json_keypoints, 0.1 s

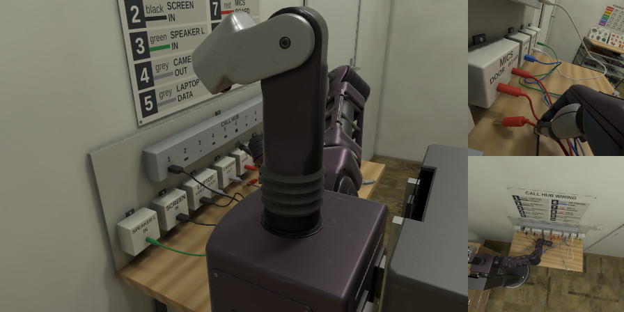R 389 -561 913, 40 -9 -91, -21 -98 0, 0, tips 15 34 106, 15 41 105, 5 38 53, -8 37 47, -18 35 43. Base. Camera -82 302 1422, 51 -76 -40, -84 -54 -5
{"arm": {"points": [341.2, -549.8, 1022.2, 391.4, -550.7, 912.7, 387.1, -570.3, 912.7], "thumb": [14.7, 33.5, 105.8], "index": [15.1, 41.2, 105.0], "middle": [5.3, 37.9, 52.7], "ring": [-8.4, 36.6, 46.7], "little": [-18.2, 34.7, 43.0]}, "base": [0.0, 0.0, 0.000]}

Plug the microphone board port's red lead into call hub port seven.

{"arm": {"points": [322.1, -543.4, 1053.2, 371.0, -546.8, 943.2, 365.4, -566.0, 943.1], "thumb": [14.7, 51.5, 99.8], "index": [17.1, 27.2, 99.0], "middle": [5.3, 37.9, 52.6], "ring": [-8.5, 36.9, 46.3], "little": [-17.6, 33.9, 43.7]}, "base": [-0.1, -0.2, 0.000]}
